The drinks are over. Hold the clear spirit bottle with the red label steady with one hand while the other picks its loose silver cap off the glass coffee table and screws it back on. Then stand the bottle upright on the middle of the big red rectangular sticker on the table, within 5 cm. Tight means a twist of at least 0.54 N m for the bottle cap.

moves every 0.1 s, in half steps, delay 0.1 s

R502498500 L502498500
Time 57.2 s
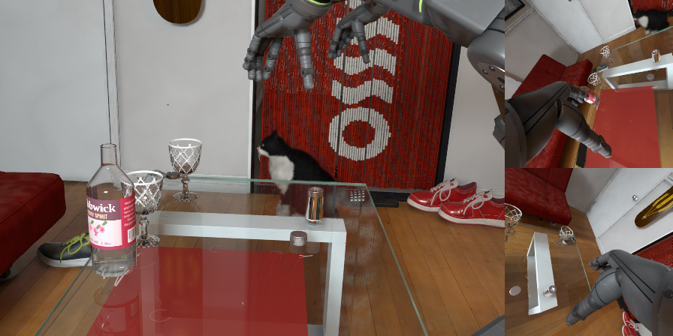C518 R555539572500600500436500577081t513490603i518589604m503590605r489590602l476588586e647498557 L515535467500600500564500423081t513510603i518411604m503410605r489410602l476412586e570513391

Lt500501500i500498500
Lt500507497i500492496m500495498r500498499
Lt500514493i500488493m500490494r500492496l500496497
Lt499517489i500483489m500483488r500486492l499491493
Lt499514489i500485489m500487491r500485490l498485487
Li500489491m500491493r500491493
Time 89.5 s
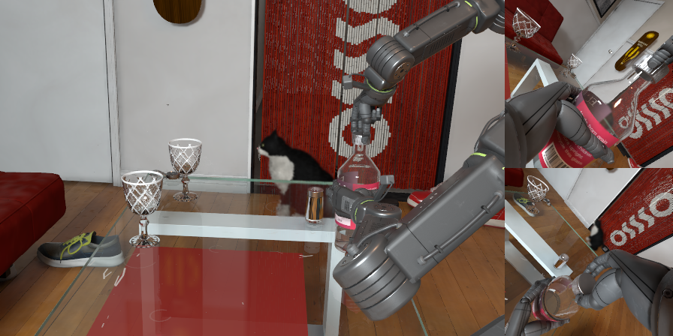C518 R562578551500600500490500599033t512516604i520561605m505562605r491535547l482535543e632508551 L561608551541506591591500459081t514516601i518414605m503417606r490418603l477419589e548598430

hold
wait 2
Rt501507499i500497500m500496499r500501500
Rt500502500i500499500m500499500r500501500
Rt500499500i500501500m500501500r500499500
Rt500498500i500501500m500501500r500499500
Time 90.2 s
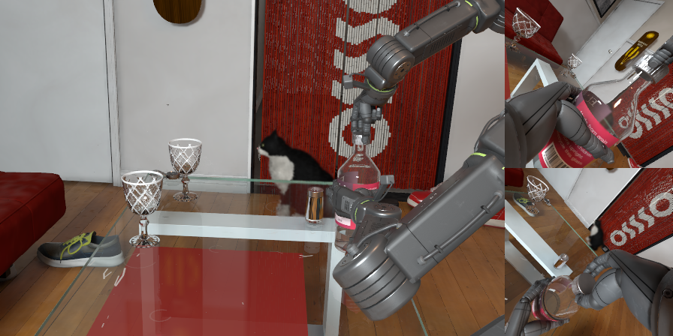C518 R562578551500600500490500599034t513516604i520562605m506563606r492536547l482535543e632507551 L561608551541506591591500459081t514516601i518414605m503417606r490418603l477419589e548598430

Rt500498500i500502500m500502500
Rt500497500i500502500m500502500
Rt500494500i500506500m500506500r500500502l500500501
Ri500506500r500499503l500499503
Rl501498504
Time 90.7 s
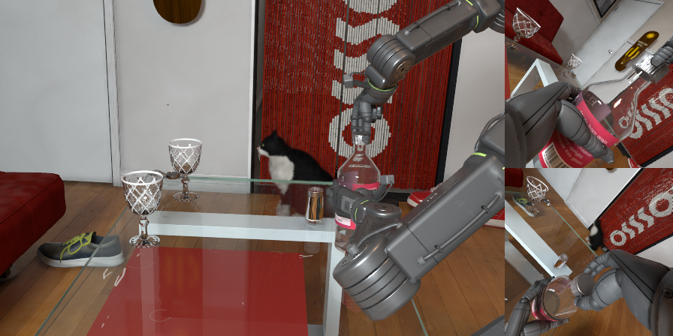C518 R562577551500600500490500599042t513512605i520566605m506567606r492535548l482535543e632507551 L561608551541506591591500459081t514516601i518414605m503417606r490418603l477419589e548598430

Rr500499505l501499504
Rr500500504l500500503
Rr500500503l500500502
R502500500500488500500r500500502
R502500500500454498500l500500501e523514547
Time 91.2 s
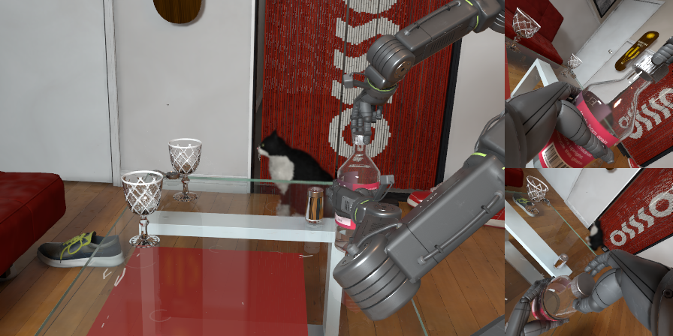C518 R562577551500600500490500599049t513508605i520570605m506570606r492534554l482533548e632507551 L561608551541506591591500459081t514516601i518414605m503417606r490418603l477419589e548598430

R502500500500420500500r500500501l500500501e545520577
R502498502500394500500
R502498500500384500500
R502498500500378500500l501500501
R504498500500378502500e571532577
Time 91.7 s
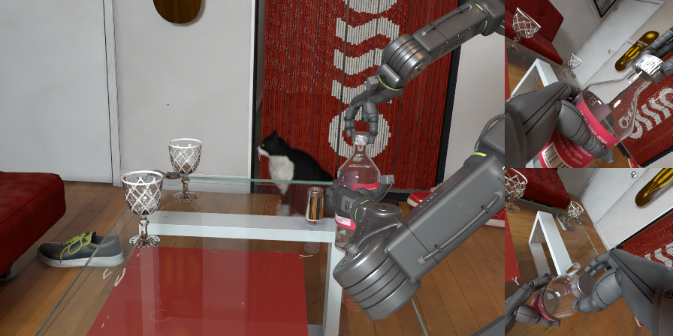C518 R562578551501600500443500582049t513508605i520570605m506570606r492533555l482533549e641510564 L561608551541506591591500459081t514516601i518414605m503417606r490418603l477419589e548598430

R504498500498378502500
R504498500498388502500
R502498502498422502500
hold
hold
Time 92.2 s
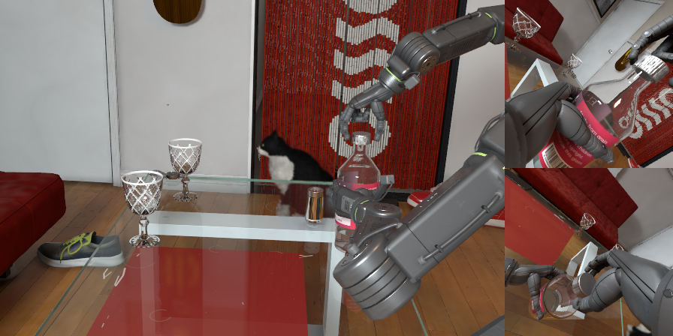C518 R562578551501600500401500517049t513508605i520570605m506570606r492533555l482533550e653518577 L561608551541506591591500459081t514516601i518414605m503417606r490418603l477419589e548598430

R500498500500496502500
hold
hold
Rt500501500i500499500m500498499
Rt500505500i500495500m500494499
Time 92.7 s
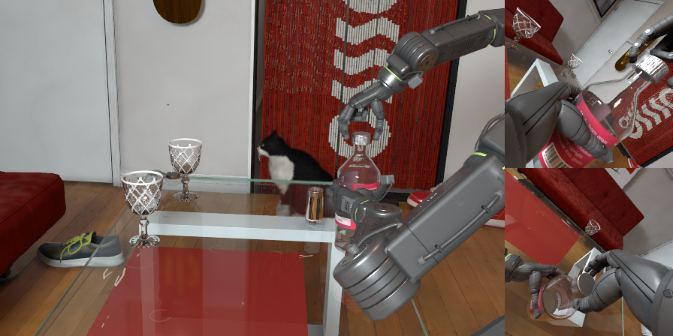C518 R562577551499600500401499511049t513508605i520570605m506570606r492533555l482533550e654519579 L561608551541506591591500459081t514516601i518414605m503417606r490418603l477419589e548598430

hold
Rt500505500i500495500m500495500
Rt500504500i500495500m500495500
Rt500504500i500495500m500496500
Rt500504500i500495500m499500500
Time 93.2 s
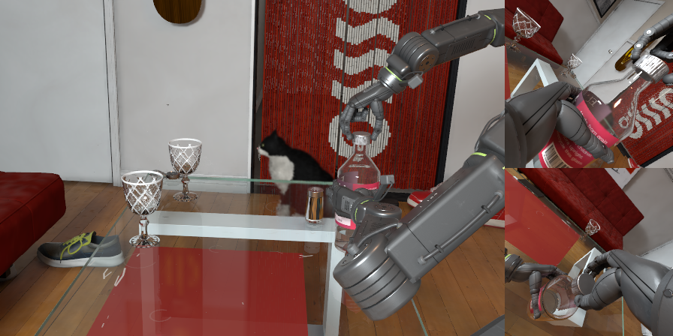C518 R562577551499600500401499511037t513514605i520564605m506563605r492533555l482533550e653519579 L561608551541506591591500459081t514516601i518414605m503417606r490418603l477419589e548598430

Rt500499500i500495500m500501500
Rt500504499i499498499m500498499
Rt501509498i499496499m500495499r500501498l500500498
R502498500500502500500i499497499r500500497
R504498500500528500500t500507499l500500498
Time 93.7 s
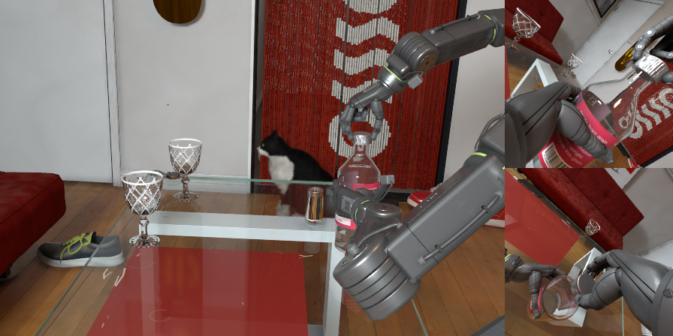C518 R562577551499600500401499511034t513515604i520561605m505562605r492534555l482533550e653519579 L561608551541506591591500459081t514516601i518414605m503417606r490418603l477419589e548598430

R504498500500564500500t500508499i499496499r500500498l500500498e474462466
R502498498500596500500r500500498
R502498500500614500500t502509499i499495499m500495499r500500498l500500498e441452432
R500498500502620500500t502510498m500494498r500500498
R502498500502622502500t502511498i500494499r500500498l501501498e426468413
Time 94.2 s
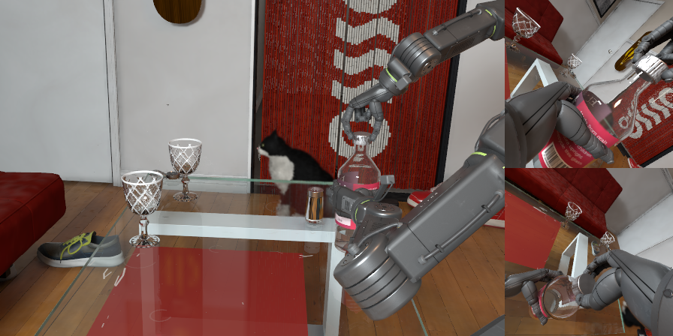C518 R562578551500600499414501551033t512516604i520561605m505562605r492534551l482533546e648513572 L561608551541506591591500459081t513516601i518415605m503417606r490418603l477419589e548598430

R502498500502624502500r500501498
R502498500502622500500l500501498e423482399
R502498500502596500500i499494499r500501499e440484410
R502496498502560500500
hold
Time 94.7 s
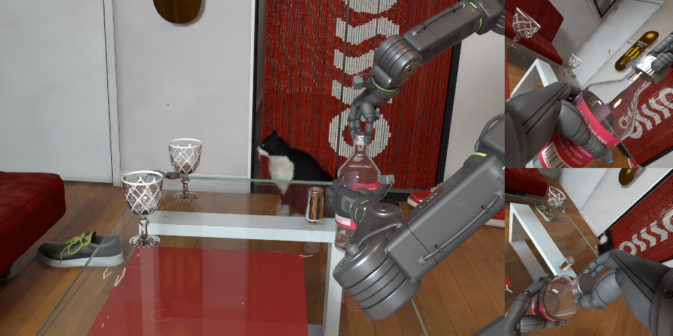C518 R562578551500600500478500598033t512516604i521561605m506562605r492534548l482535544e634508555 L561608551541506591591500459081t513516601i518415605m503417606r490418603l477419589e548598430

Rr499501499
hold
hold
Rt501507499i499496499m500496499
Rt500502500i500499500m500499500
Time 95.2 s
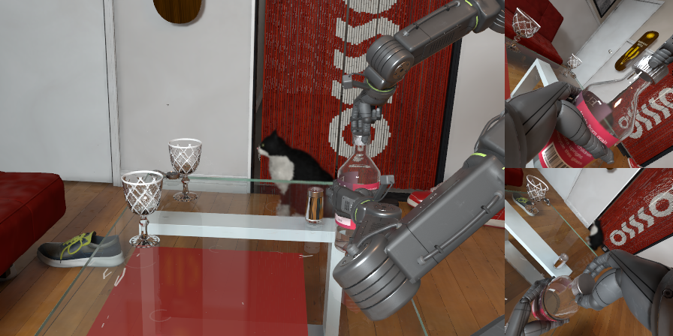C518 R562578551500600500490500600033t512516604i520561605m506562605r491535548l482535543e632507551 L561608551541506591591500459081t513516601i518415605m503417606r490418603l477419589e548598430

Rt500499500i500501500m500501500
Rt500499500i500501500m500501500
Rt500498500i500502500m500502500
Rt500497500i500502500m500502500
Rt500494500i500507500m500506500r500500501l500500501
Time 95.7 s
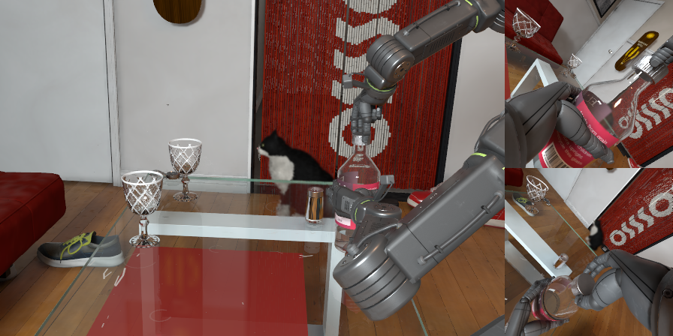C518 R562577551500600500490500600037t512514604i521563605m506564605r491535547l482535543e632507551 L561608551541506591591500459081t513516601i518414605m503417606r490418603l477419589e548598430

Rt500493500i500509500m500507500r500500503l500499503
Ri499507500r500499503
Rm499503500r500499505l501498503
Rl501499503
Rr500499504l501499502
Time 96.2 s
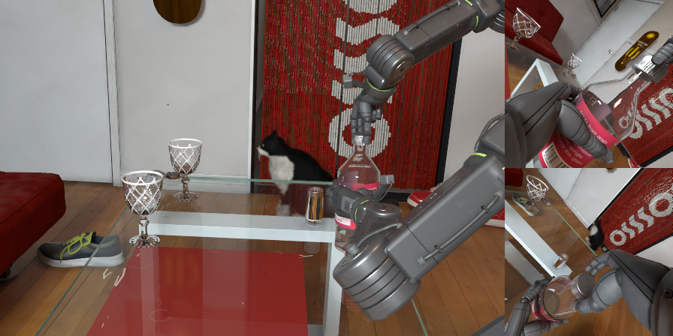C518 R562577551500600500490500600053t512507604i520572605m506572605r491534551l482533546e632507551 L561608551541506591591500459081t514516601i518414605m503417606r490418603l477419589e548598430

R504500500500496502500r500500502
R506500500499484510500l500500501e520502533
R506498500497472520500r500500501e536508558
R506500502494464526500e549514575
R506500502492460531500l500500501
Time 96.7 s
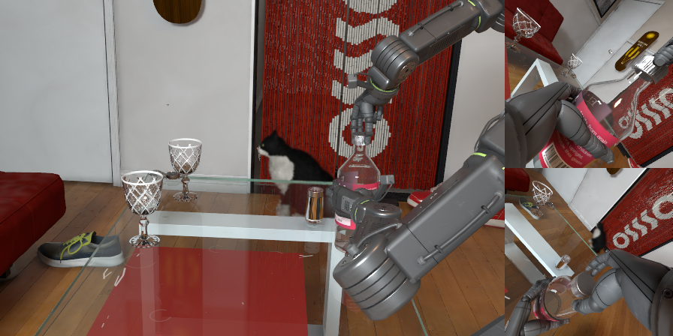C518 R562578551496600500484500599053t512506604i520572605m505572605r491534555l482532549e635507555 L561608551541506591591500459081t513516601i518414605m503417606r490418603l477419589e548598430

R506500502490460529500
R506500502490460529500
R506500504488460529500
R506502504486460527500
R506502504484460527500
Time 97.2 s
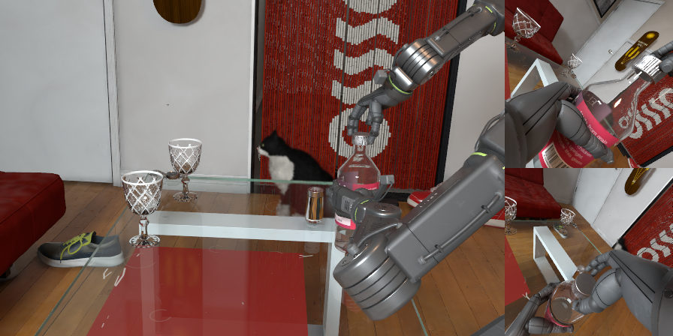C518 R562578551477597490457499590053t512506604i520572605m505572605r491534556l482532550e646510568 L561608551541506591591500459081t513516601i518414605m503417606r490418603l477419589e548598430

R506502504484460525500
R504504504482460525500
R504504506480460523500
R502504506478458524500
R502504504477458522500
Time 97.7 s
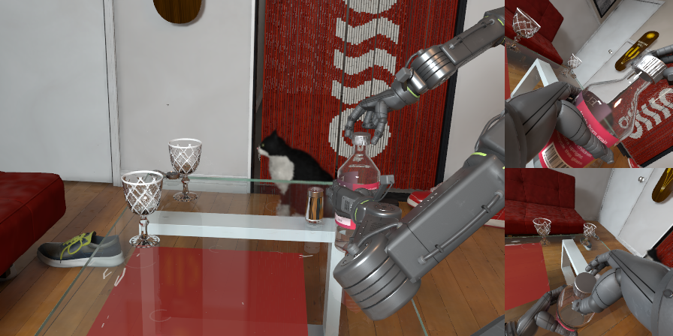C518 R562578551466589471434500575053t512506604i520572605m505572605r491534556l482532550e657517579 L561608551541506591591500459081t513516601i518414605m503417606r490418603l477419589e548598430

R502504504477460520500e540538529
R500504502475460518500
R500506504473460518500
R498504504473460518500
R496502504473462516500
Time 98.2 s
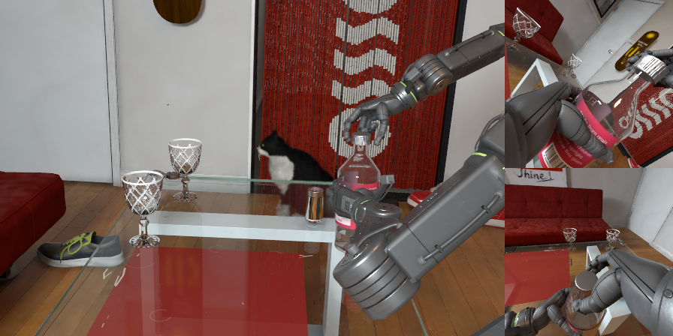C518 R563579551468578447415501553053t512506604i520572605m505572605r491534556l482532550e665524586 L561608551541506591591500459081t513516601i518414605m503417606r490418603l477419589e548598430

R494502502473462516500
R496504502471460514500
R500504500469458512500
R502504498469458510500
R502504496468458508500
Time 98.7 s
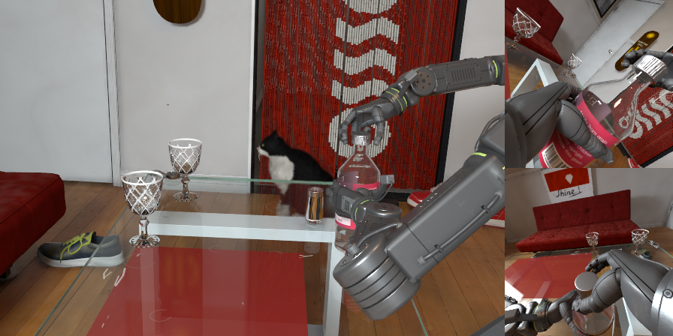C518 R562580551479563426404501528053t512506604i520572605m505572605r491534556l482532550e667547591 L561608551541507591591500459081t513516601i518414605m503417606r490418603l477419589e548598430

R502504496468458506500
R500504496468458504500
R500504494468458502500
R499504492468460500500e438532468
R501502492470460498500
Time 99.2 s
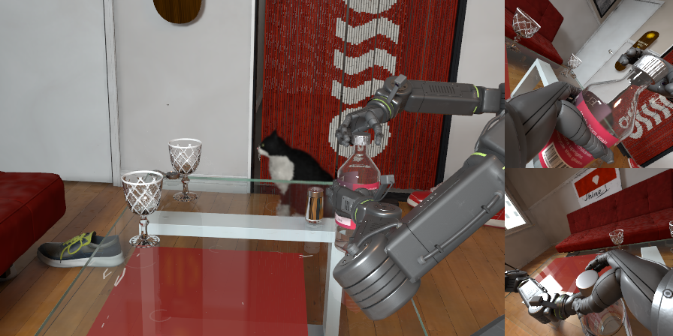C518 R562580550501545411400500499053t512506604i520572605m505572605r491534556l482532550e660565587 L561608551541507591591500459081t513516601i518414605m503417606r490418603l477419589e548598430

R503502492470460496500
R504502494474462496500
R505502490474464494500e429484463
R503500492482474495500e446468474
R502498496e467466486
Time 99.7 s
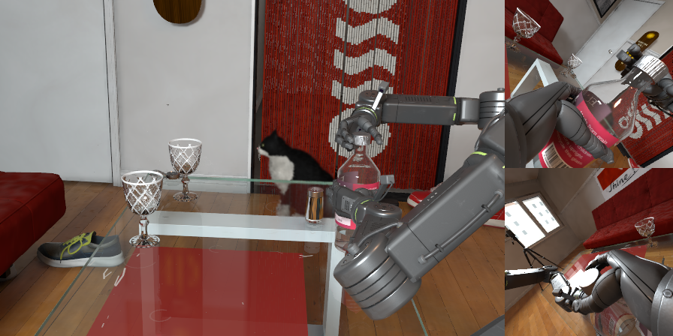C518 R564581548527525407404500472053t512506604i520572605m505572605r491534555l482532550e646568579 L561608551541506591591500459081t513516601i518415605m503417606r490418603l477419589e548598430

Re486478495
hold
hold
hold
hold
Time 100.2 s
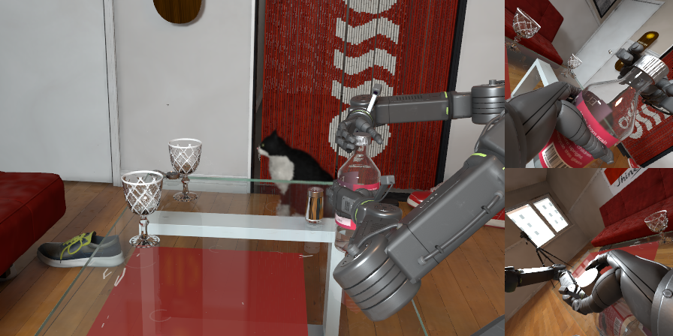C518 R564580548533521408406500466053t512506604i520572605m505572605r491534555l482532550e642564578 L561608550541506591591500459081t513516601i518415605m503417606r490418603l477419589e548598430

Rt500504500i500496500m500496500
Rt500505500i500495500m500495500
Rt500505500i500495500m500495500
Rt500505500i500495500m500495500
Rt500504500i500495500m500495500
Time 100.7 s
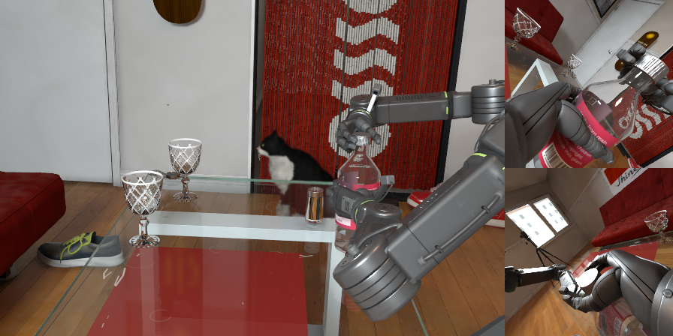C518 R564580548533521408406500466045t512511604i520568605m505568605r491534555l482532550e642564578 L561608550541506591591500459081t513516601i518415605m503417606r490418603l477419589e548598430

Rt500504500i500495500m500495500
Rt500504500i500495500m500495500
Rt500504500i500495500m500495500
Rt500504500i500495500m500495500
Rt500504500i500495500m501500500
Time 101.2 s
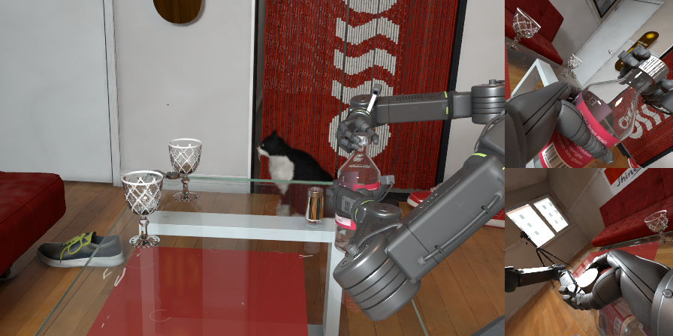C518 R564580548533521408406500466031t513517604i520560605m505560605r491534555l482532550e642564578 L561608550541506591591500459081t513516601i518415605m503417606r490418603l477419589e548598430

Rt500504500i500495500
Rt500504500i500500499
Rt500505500i500501500
Rt501510497i499493498m499494498 Li498523503r501508501
Rt502523492i498484496m499487496r500500498l501501498
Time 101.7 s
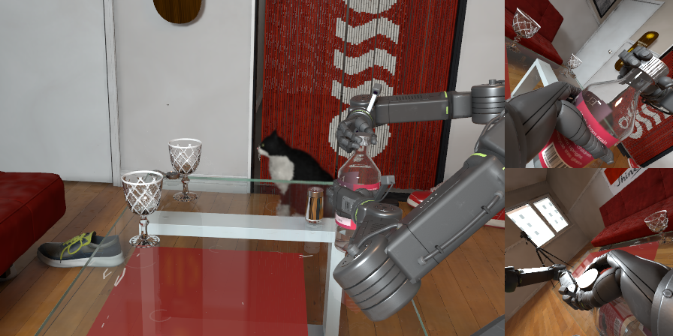C518 R564580548533521408406500466025t513521605i520558605m506560605r491534555l482532550e642564578 L561608551541506591591500459081t513516601i518415605m503417606r490418603l477419589e548598430

Rt504534483i497478492m499482492
R504500498500504500500t504535483r500500498l501500498
R502500500500518498500m499485493r500501498l500500498e535512520
R502500500500532498500r500501498e562526532
R502500500500544498500l500500498
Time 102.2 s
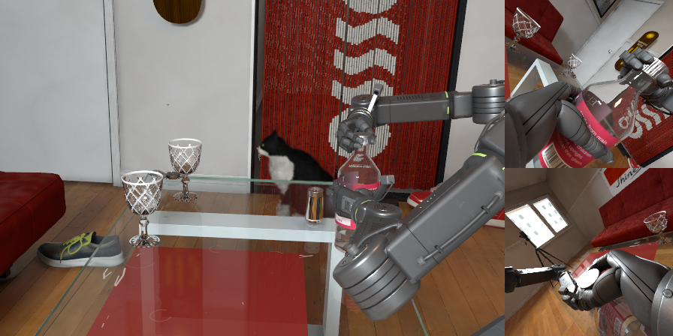C518 R564580548531521407405499468017t513525603i518553604m505555604r491535551l482533547e643564579 L561608551541506591591500459081t513516601i518414605m503417606r490418603l477419589e548598430

R502500500500548500500r500501498e586536534
R502500500498550500500t503533483l501501498
R502500500498550500500e584534522
R504500500498552500500e575530519
R504500500500552498500r500499499l500500499e571530513
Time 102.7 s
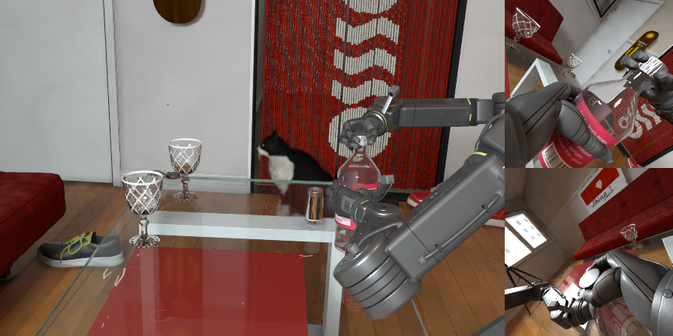C518 R562580548502521402400499498016t513525603i518553604m504555604r491538549l483534545e659570585 L561608551541506591591500459081t513516601i518414605m503417606r490418603l477419589e548598430

R502500500498552498500
R502500500498550500500
R502500500498550500500
R502498498500550500500
R502498496498550500500
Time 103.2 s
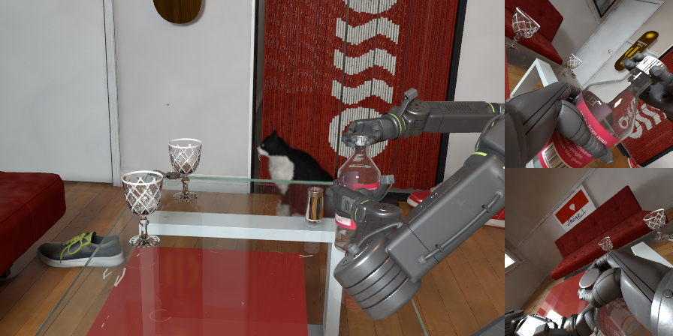C518 R561580548468522408405500532016t513525603i518553604m504555604r491538548l482534544e671571589 L561608551541506591591500459081t513516601i518414605m503417606r490418603l477419589e548598430

R502498496498548502500t502533484r500499499l500501499
R504498498496548502500
R504498500498550502500
R502498502498552500500e455386489
R502498502498554500500
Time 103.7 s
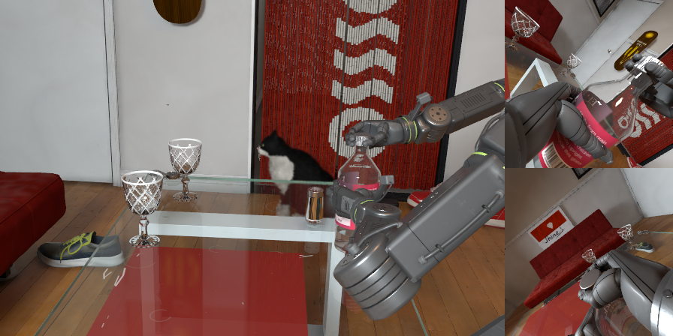C518 R560580548440521422421499561016t512524603i517552604m504554604r491538548l482535543e672551592 L561608550542506591591500458081t513517601i518414605m503417606r490418603l477419589e548598430

R502498502500554500500
R502500500500550500500
R502500500500536500500i500485495m500489494r500499499e469488490
hold
R502500498496512500500
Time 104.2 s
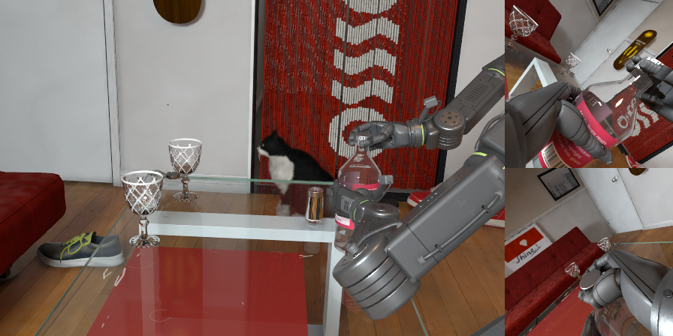C518 R560580549420522444443499582015t511524603i518551604m505552604r491538548l482535543e663539589 L561608551543506590590500457081t512517601i518415605m503418606r490418603l477419589e547598430

hold
hold
Rt503531486i498487495r500499500
R502500500t501515495i499494498m500495497
R504498502t500499500i500500501m500501500r500500501
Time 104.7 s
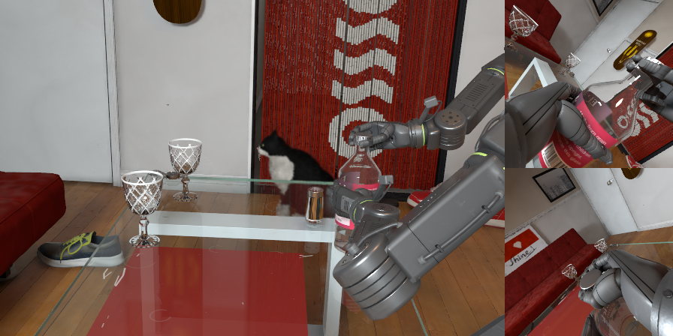C518 R560580549418522447445500584015t511524603i520552604m505552605r491538549l482535543e663539589 L561608550543506590590500457081t512517601i518415605m503418606r490418603l477419589e547598430

R506498504t500499500i500501500r501500500
R523488510t500499500m500502499r500500499
R542478523t500499500i500500499m500501499r500500499
R563466538t500497500i500502499m500502499
R580458551t501491501i500509500m500509499r500500501l500500502 L496496498t500480505i498521503m500514500r499507501
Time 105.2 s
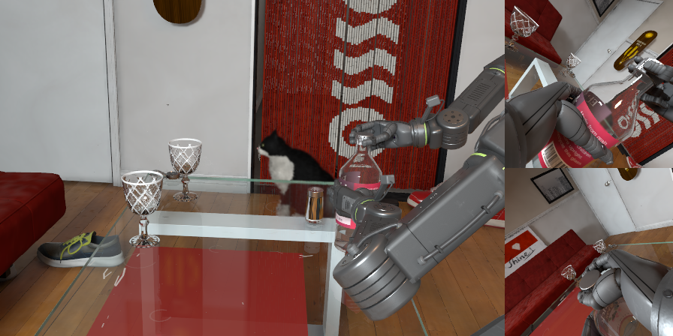C518 R562579550417521448447500584024t511520603i520557605m505558606r491538548l482535543e665538589 L562608551542506591591500458081t512517601i518415606m504418606r490418603l477419589e548598430

R590456558t502485501i499515500m499514498r500498503l500499503 L492478495498492498500
R592460560t502482500i499519500m499517497r500496504l500498505 L493456490500486498500
R584464557t501490500i500511500m500511500r500498503l500499502e622486498 L480442469500476500500
R578468551t500497500m500503501l500500501 L460444445500470500500
R567474544r500500502l500500501 L441460422500466500500
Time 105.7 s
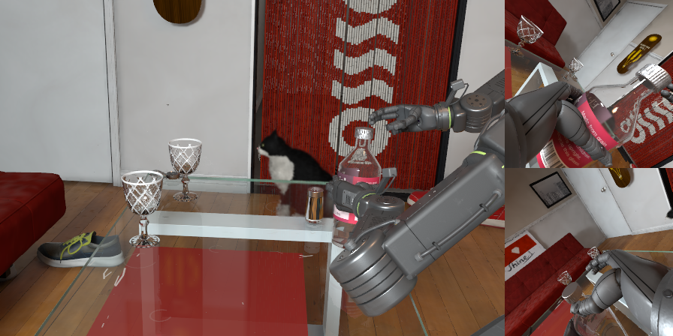C518 R578572562417521448447500585064t513501604i520577605m505578604r491535552l482533547e689535591 L560603550535507593594500465081t511518600i516416606m502419607r488419604l477420590e546596430

R557478538 L430476409500466500500m501512499r501505500l499500500
R538486524 L425488403502466500500
R521490513l501500501 L421492401502468500500
Rr500499501l501500501 L421494401502468500500i501520502r501506500
Rl500500501 L421496401502468500500
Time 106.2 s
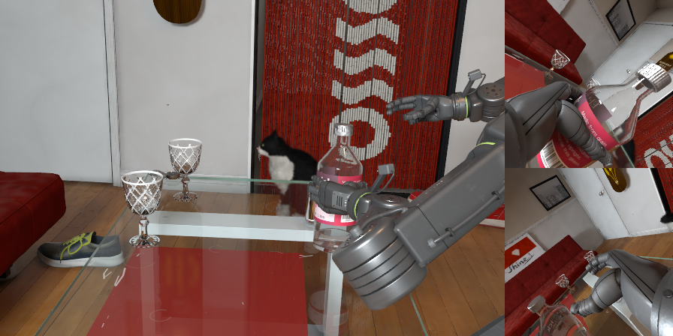C518 R588568569417521448447500585063t512502605i520577605m505577605r491535554l482533548e704535589 L546599532513507599599499487081t511518600i516417606m502419607r489419603l476420590e545585416

Rl500500501 L421494401502466500500
Rl500500501 L421494401502466502500i501517502r501507501
L421494401500466502500
L421494401500466502500
L421494403500466500500
